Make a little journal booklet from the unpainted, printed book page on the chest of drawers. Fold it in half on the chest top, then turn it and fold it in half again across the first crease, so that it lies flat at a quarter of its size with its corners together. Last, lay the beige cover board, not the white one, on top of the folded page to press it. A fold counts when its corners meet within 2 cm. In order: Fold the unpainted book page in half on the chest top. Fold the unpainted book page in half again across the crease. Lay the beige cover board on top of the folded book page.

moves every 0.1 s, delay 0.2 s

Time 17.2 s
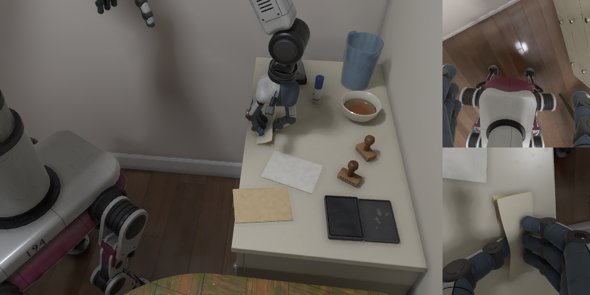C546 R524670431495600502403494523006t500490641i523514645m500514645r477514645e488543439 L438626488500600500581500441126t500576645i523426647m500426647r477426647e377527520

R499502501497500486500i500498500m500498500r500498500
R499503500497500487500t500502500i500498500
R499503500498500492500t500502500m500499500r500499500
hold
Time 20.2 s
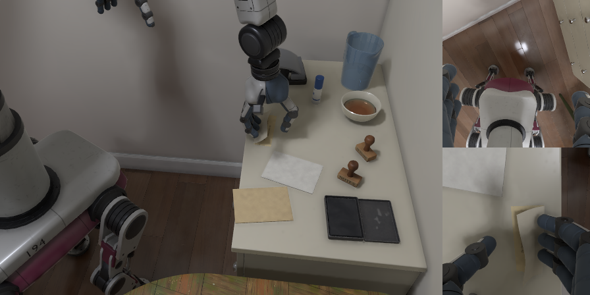C546 R524666425512599498403513520047t500467645i523532647m500532647r477532647e494532430 L438626488500600500581500441126t500576645i523426647m500426647r477426647e377527520

R503510500500499500500
R501507499
R501505499
R501501499
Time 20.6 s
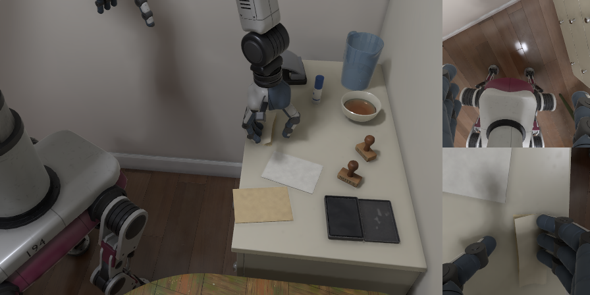C546 R524668425512599498403512519046t500467645i523531646m500531646r477531646e495535431 L437625488500600500581500441126t500576645i523426647m500426647r477426647e377527520

R499495500i500501501
R495492501
R491491504
R496495514
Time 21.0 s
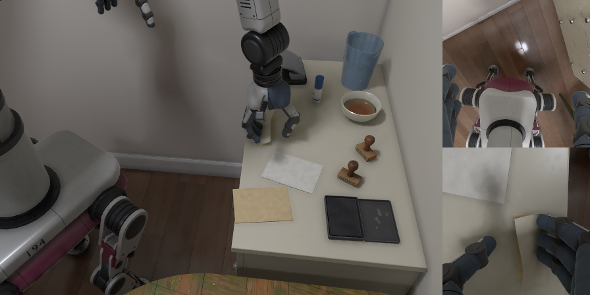C546 R524667424512599498403512519047t500467645i523532647m500532646r477531647e495533429 L438626488500600500581500441126t500576645i523426647m500426647r477426647e377527520

R504498524
R507499530
R507500528
R508505516
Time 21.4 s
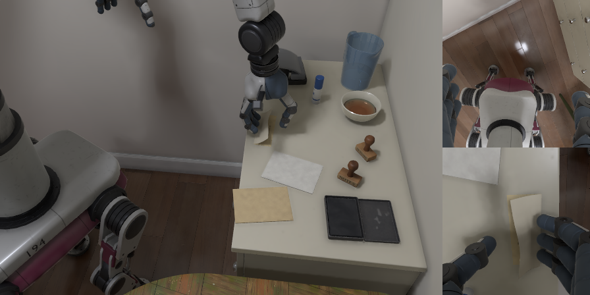C546 R524665433512599498403512519047t500467645i523532647m500532646r477531647e485535442 L438626488500600500581500441126t500576645i523426647m500426647r477426647e377527520

R508510505
R506511499
R503510499500500500500
R501506500
